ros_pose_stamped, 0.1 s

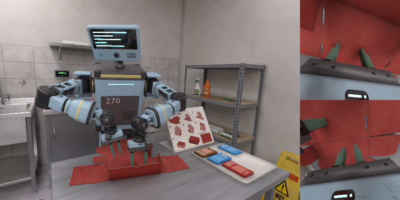R 397 -55 42, 0 24 -97, 0 -97 -24, 25. L 479 48 15, 4 0 -100, 6 -100 0, 59. Base. Camera 1286 -147 480, -94 29 -16, 29 96 3
right_pose: {position: {x: 0.3969, y: -0.0555, z: 0.0420}, orientation: {x: -0.993, y: 0.000, z: -0.002, w: 0.120}}
right_gripper: {position: 0.0253}
left_pose: {position: {x: 0.4791, y: 0.0481, z: 0.0151}, orientation: {x: 0.999, y: 0.030, z: 0.022, w: 0.001}}
left_gripper: {position: 0.0594}
base: {forward: 0.0000, left: 0.0000, turn_left: 0.000}

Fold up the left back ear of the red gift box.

right_pose: {position: {x: 0.3979, y: -0.0771, z: 0.0661}, orientation: {x: -0.997, y: 0.000, z: 0.002, w: 0.082}}
left_pose: {position: {x: 0.4778, y: 0.0488, z: 0.0043}, orientation: {x: 0.999, y: 0.030, z: 0.021, w: 0.003}}
left_gripper: {position: 0.0595}
